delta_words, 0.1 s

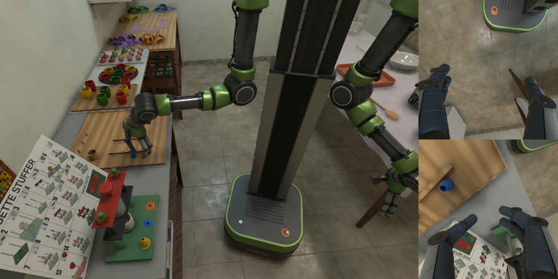R -298 687 626, -4 99 -16, 90 -3 -44, 38, tips 0 -28 145, 12 27 147, -12 27 146. L 669 821 489, 0 100 0, 26 0 97, 126, tips 0 75 145, 12 -74 147, -12 -74 147. Base. Camera 809, -1 70 71, 100 2 0

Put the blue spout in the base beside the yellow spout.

R left 46 down 9 away 53 ccw 6 tipleft 1 close 1t500500500i500500500m500501500 L right 0 tipaway 0 B500500500
